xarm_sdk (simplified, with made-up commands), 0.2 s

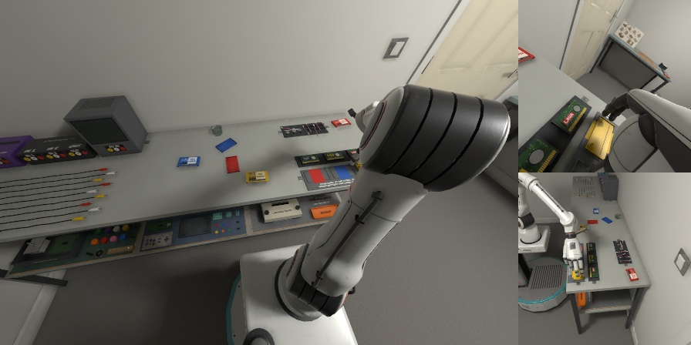R 467 -422 55, 4 1 -100, 5 -100 -1, 114, tips 21 -1 177, 33 134 178, 9 134 178, -14 57 92, -30 56 83. Base. Camera 16 142 636, 62 -10 -78, -16 -99 0
arm.set_servo_cartesian([466.5, -421.5, 54.6, -179.6, -2.3, 2.8])
arm.set_gripper_position(708)
arm.move_thumb(21.4, -0.7, 176.8)
arm.move_index(33.5, 134.2, 178.4)
arm.move_middle(9.1, 134.1, 178.0)
arm.move_ring(-14.1, 57.1, 92.3)
arm.move_little(-30.4, 55.8, 82.9)
base.move(0.0, 0.0, 0.0)

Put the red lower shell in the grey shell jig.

arm.set_servo_cartesian([477.3, -365.1, 60.6, -179.7, -2.2, 11.4])
arm.set_gripper_position(720)
arm.move_thumb(21.5, -1.9, 176.7)
arm.move_index(33.6, 135.3, 178.6)
arm.move_middle(9.0, 134.6, 177.9)
arm.move_ring(-14.3, 57.3, 93.0)
arm.move_little(-29.7, 55.4, 84.8)
base.move(0.0, 0.1, 0.0)
